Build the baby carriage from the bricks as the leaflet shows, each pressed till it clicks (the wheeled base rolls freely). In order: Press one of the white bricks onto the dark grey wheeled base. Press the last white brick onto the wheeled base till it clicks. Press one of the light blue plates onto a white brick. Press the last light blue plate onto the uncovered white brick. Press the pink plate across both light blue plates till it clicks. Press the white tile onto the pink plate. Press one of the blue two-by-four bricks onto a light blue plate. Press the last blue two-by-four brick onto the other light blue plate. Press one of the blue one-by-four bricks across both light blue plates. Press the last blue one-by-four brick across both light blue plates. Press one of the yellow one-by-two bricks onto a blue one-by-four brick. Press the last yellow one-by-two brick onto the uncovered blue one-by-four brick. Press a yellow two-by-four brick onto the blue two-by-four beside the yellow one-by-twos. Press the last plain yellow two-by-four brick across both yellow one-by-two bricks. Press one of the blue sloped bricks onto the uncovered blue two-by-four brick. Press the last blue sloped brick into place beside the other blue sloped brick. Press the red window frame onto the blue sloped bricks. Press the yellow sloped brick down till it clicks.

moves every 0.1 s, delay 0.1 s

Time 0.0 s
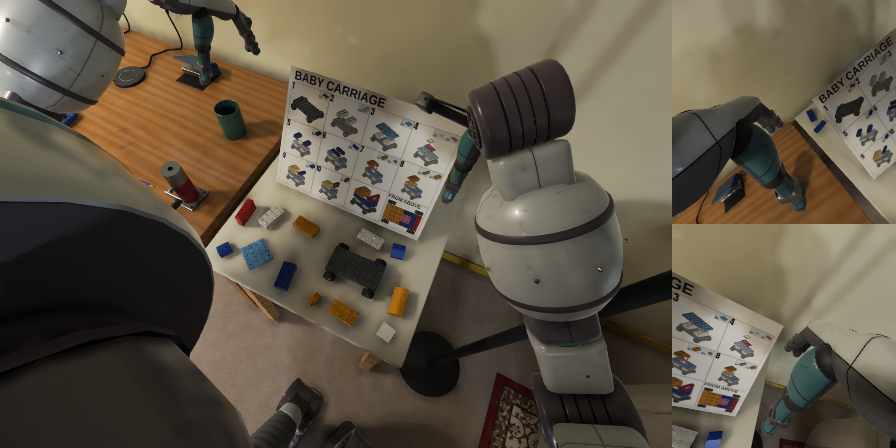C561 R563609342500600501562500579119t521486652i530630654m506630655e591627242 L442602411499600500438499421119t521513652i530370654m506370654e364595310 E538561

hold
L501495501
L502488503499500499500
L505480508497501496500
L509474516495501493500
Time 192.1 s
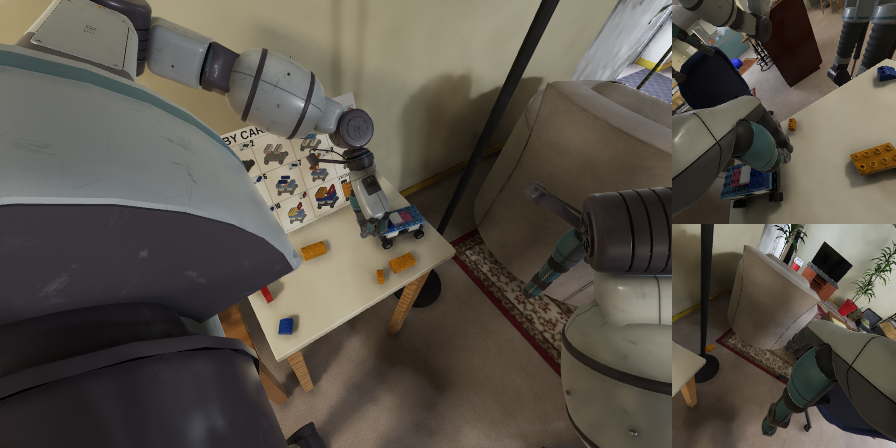C553 R597612312500600501585500552119t521486652i530630654m506630655e588629208 L520656362500600499446500584000t521447652i531436655m506438653e414545378 E558553

Lt501495498i499504498m499500500
Lt500502500i499500500m499498501
hold
hold
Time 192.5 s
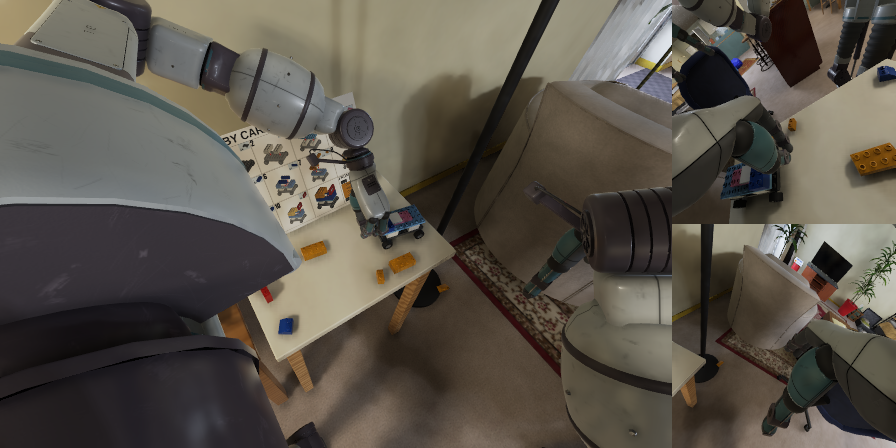C553 R597612312500600501585500552119t521486652i530630654m506630655e588629208 L520656362500600499446500584000t520449652i531435655m505437654e414545378 E558553

hold
hold
L500497500i500500499
L499493500t501502500i500497500m500496500
L500490500t500505500i500493500m500493500
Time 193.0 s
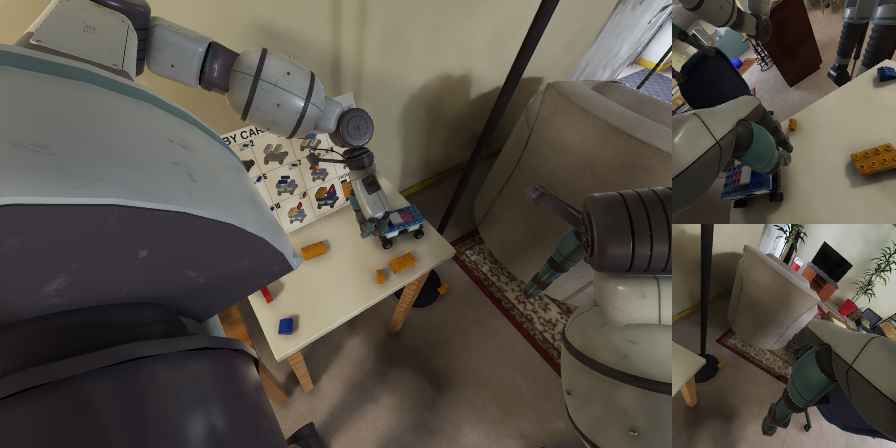C553 R597612312500600501585500552119t521486652i530630654m506630655e588629208 L520655362500600499446500584000t520450652i531435655m505436654e413545378 E558553

L500489500t500506501i500493501m500493501
L500490500
L500493500t501502500i500498500
L500496500
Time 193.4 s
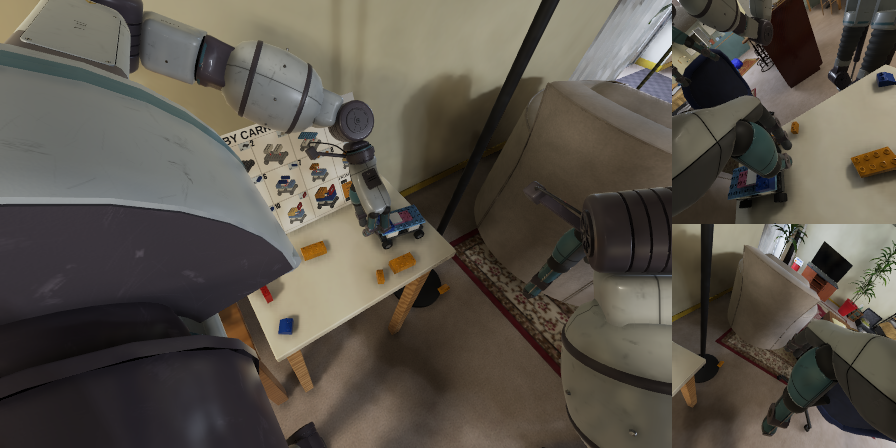C553 R597612312500600501585500552119t521486652i530630654m506630655e588629208 L520651362500600500446500584007t520456653i531428655m505429655e412544377 E558553

Lt501500500i500501500
Li499501500
Lt500499501
L501500500i500503500m500503500
L505500503t500496500i500507499m500506499
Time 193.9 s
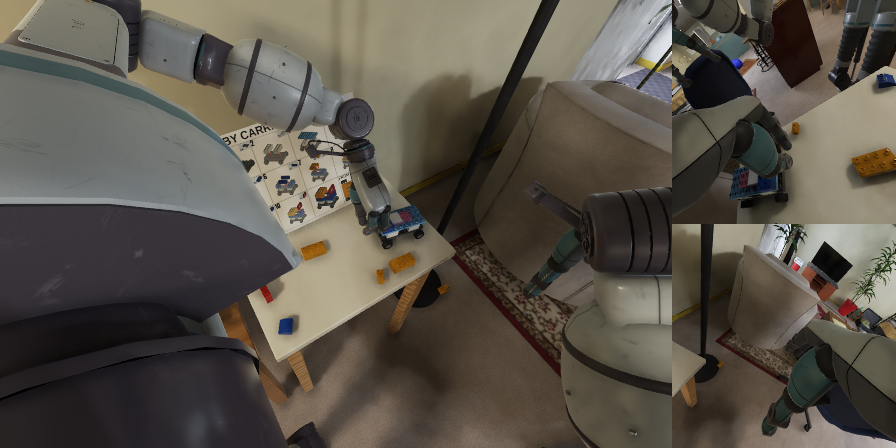C553 R597612312500600501585500552119t521486652i530630654m506630655e588629208 L520650362500600499446500584007t521456653i530429655m505429655e411543377 E558553

L509500506t500494500m500506500
L512499508
L512499508t500498500m501501500
L512499508501500500500t501490497i500507498m501504498
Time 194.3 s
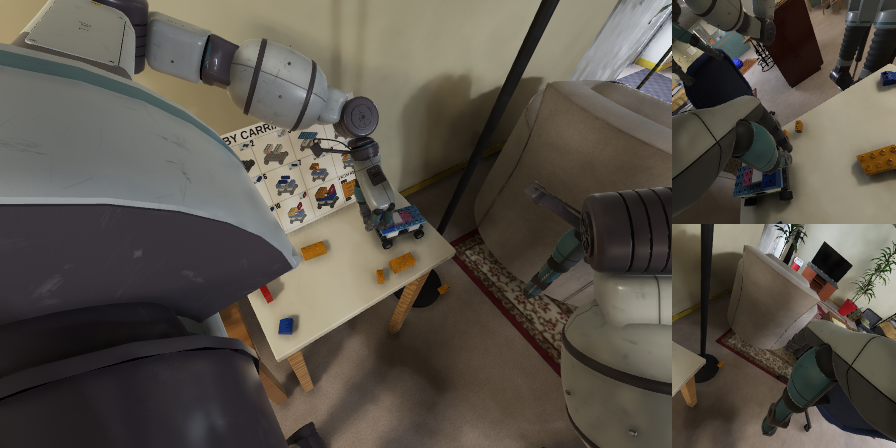C553 R597612312500600501585500552119t521486652i530630654m506630655e588629208 L523650364500600499446501584000t521451654i530435654m505435655e414545378 E558553

L512500508t502482493i499512496m501506497
L512500508t502481493i499513495m500506497
L512500508t502490496i499508497m500502499
L512499508t501498499i500503499m500499500
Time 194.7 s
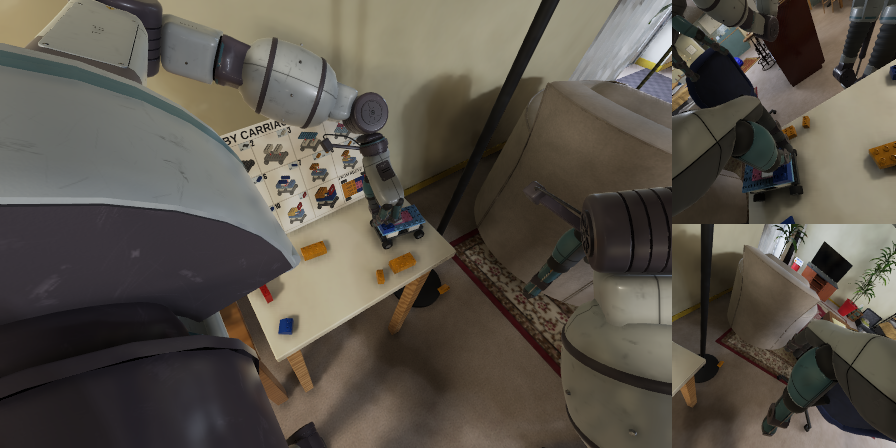C553 R597612312500600501585500552119t521486652i530630654m506630655e589629208 L528650367500600500446500584000t521448653i530436655m506438653e418547380 E558553

L511499507t501500500i501501500m500499501
L507499505t501499499
L502500502
Li500502499e501496501
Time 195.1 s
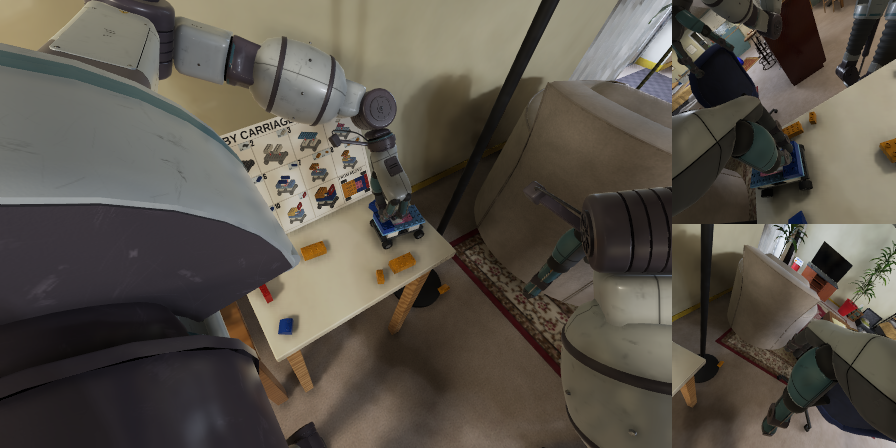C553 R597612312500600501585500552119t521486652i530630654m506630655e588629208 L532649370500600500446500584000t521450653i530435655m506437654e421548381 E558553

hold
hold
hold
L500501500
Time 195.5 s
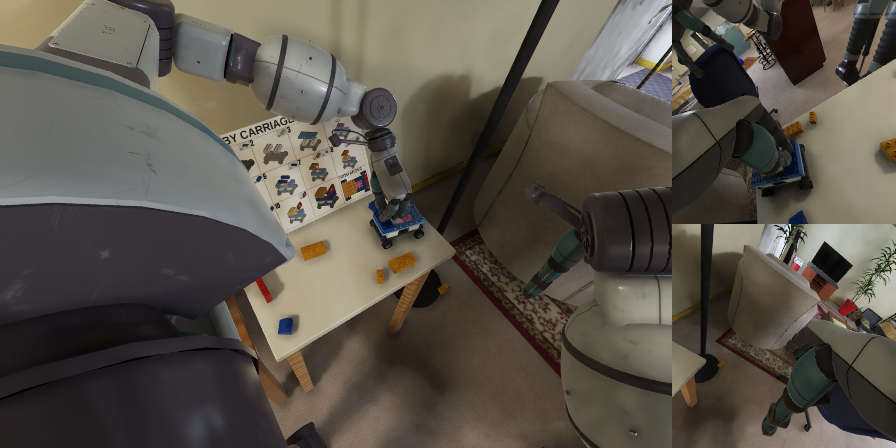C553 R597612312500600501585500552119t521486652i530630654m506630655e588629208 L532649370500600500446500584000t521450652i531436654m506437654e422547381 E558553

L500502500
L500503500
L500503500
L501503500
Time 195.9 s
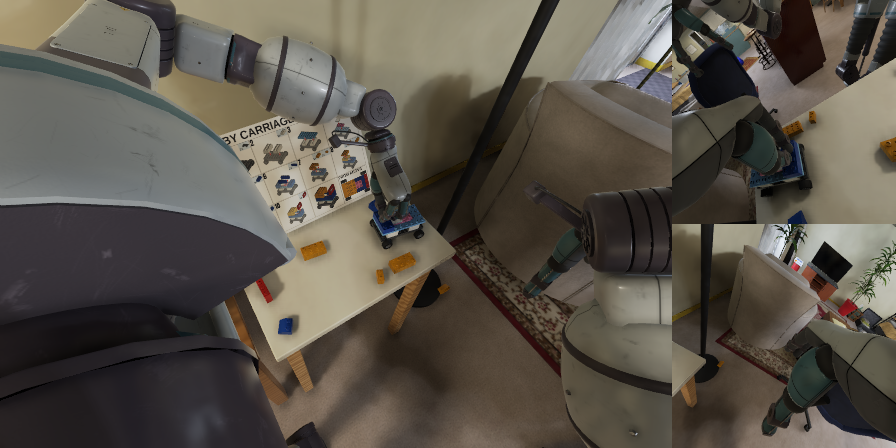C553 R597612312500600501585500552119t521486652i530630654m506630655e588629208 L532650370500600500446500584000t521450652i531436654m506437654e422547381 E558553

L501504500
L500505500t501494498i499504498m500501499
L499508500t502485495i499509496m500504498
L499511500t503477492i498515494m500506497
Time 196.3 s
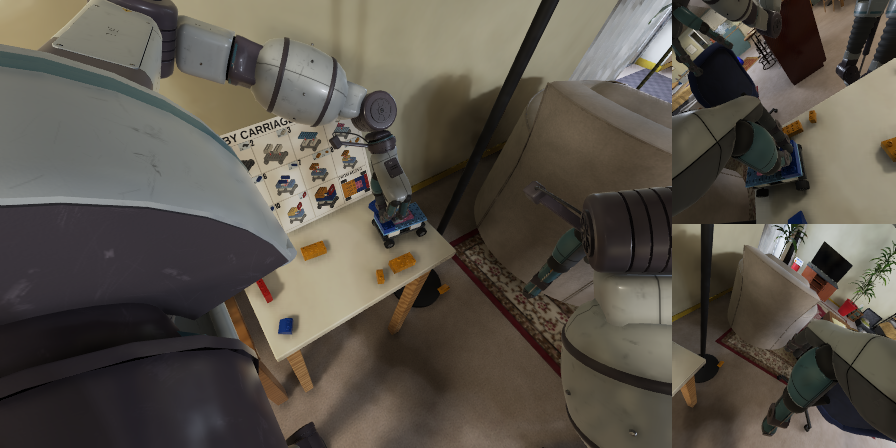C553 R597612312500600501585500552119t521486652i530630654m506630655e588629209 L532651370500600500446500584000t521450652i530436654m506438654e423548382 E558553

L500512501t503480493i499513495m500504498
L500511501t504480493i499514494m501504498
L500507500t504480492i500515494
Lt504480492
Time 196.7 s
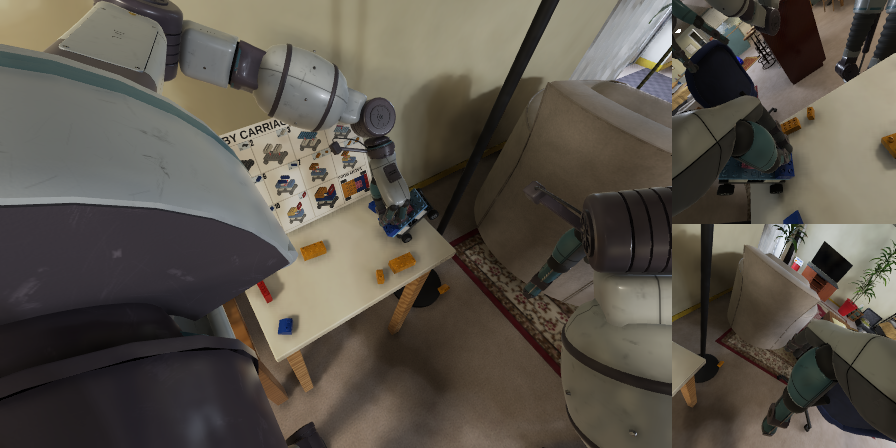C553 R597612312500600501585500552119t521486652i530630654m506630655e588629208 L532655370500600500446500584000t520447652i530436654m506439653e424549382 E558553

hold
hold
hold
Lt503487495i499510496m500502499
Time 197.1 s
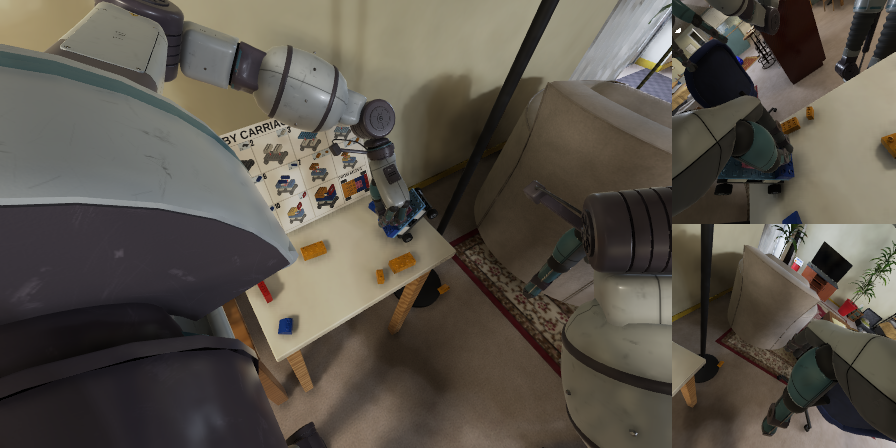C553 R597612312500600501585500552119t521486652i530630654m506630655e588629208 L532655370500600500446500584000t520447652i531437655m506439653e424549382 E558553

Lt502494498i499505498m499500500
Lt501501500i500500499m499498501
hold
Li500501500
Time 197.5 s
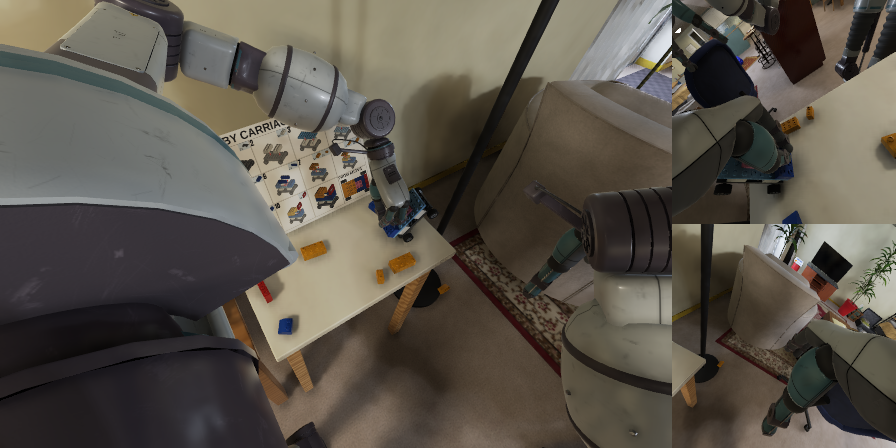C553 R597612312500600501585500552119t521486652i530630654m506630655e588629208 L532655370500600500446500584000t520449652i531435654m505437654e424549382 E558553

Lt500500499
hold
hold
Lt501498500
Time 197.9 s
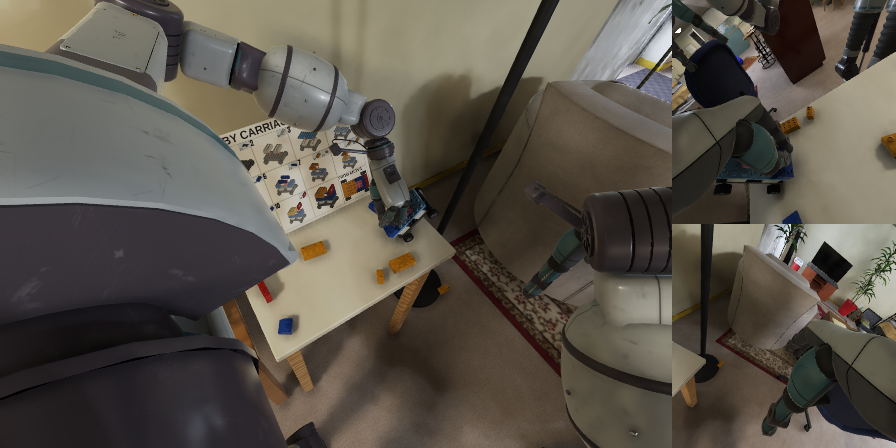C553 R597612312500600501585500552119t521486652i530630654m506630655e588629208 L532655370500600500446500584000t520450652i531436655m505437654e424549382 E558553

hold
Li500501499
hold
hold
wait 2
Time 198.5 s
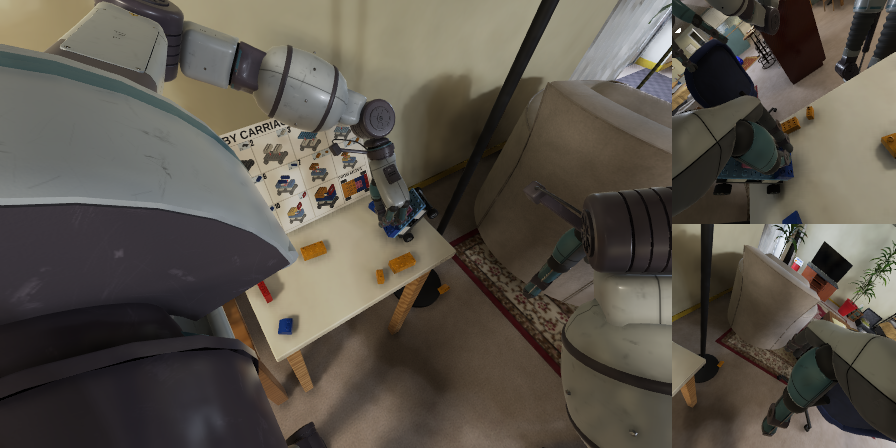C553 R597612312500600501585500552119t521486652i530630654m506630655e588629208 L532655370500600500446500584000t520450652i531435654m505437654e424549382 E558553

L500499500
L500498500
L500498500
L500498500i499502500
L500498500t501498500
